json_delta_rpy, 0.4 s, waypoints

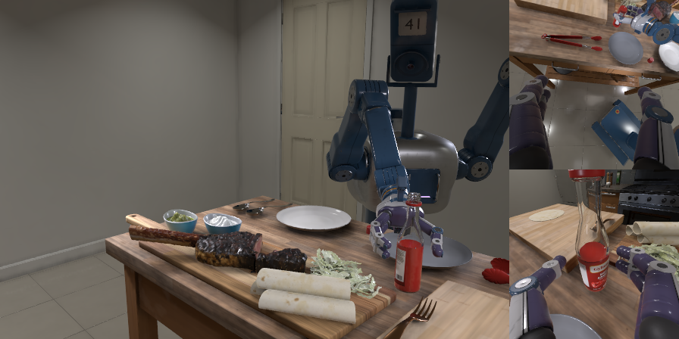R 787 -236 75, 94 -14 -31, -15 -99 0, 73, tips 0 -50 146, 12 40 147, -12 40 147. L 579 197 248, 39 -54 -75, -69 -71 14, 126, tips 0 75 145, 12 -74 147, -12 -74 147. Camera 1523 -513 384, -98 -1 -21, -1 100 0

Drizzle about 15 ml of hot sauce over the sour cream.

{"right": {"position": {"x": 4.2, "y": -0.2, "z": -3.8}, "rotation": {"roll": -0.6, "pitch": 0.2, "yaw": 0.1}, "grip": 0.47, "thumb": {"thumb_x": 0.0, "thumb_y": 7.9, "thumb_z": 0.0}, "index": {"index_x": 0.0, "index_y": -7.7, "index_z": 0.0}, "middle": {"middle_x": 0.0, "middle_y": -7.7, "middle_z": 0.0}}, "left": {"position": {"x": -0.4, "y": -0.1, "z": -0.2}}}
